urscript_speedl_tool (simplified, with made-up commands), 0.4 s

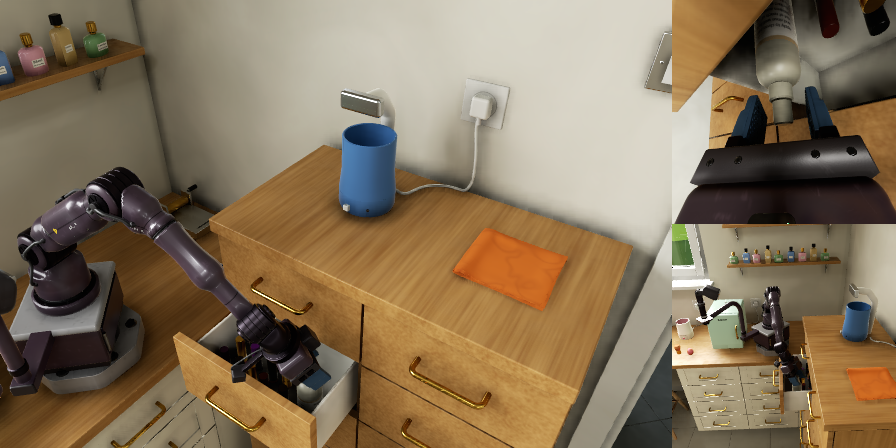R -39 771 618, 47 86 21, -41 0 91, 48. Camera 1722, 0 59 81, 100 0 0

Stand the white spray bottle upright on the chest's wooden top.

speedl(in_tool([-0.001, 0.000, 0.001, 0.00, 0.00, 0.00]), a=5)
rq_move(206)
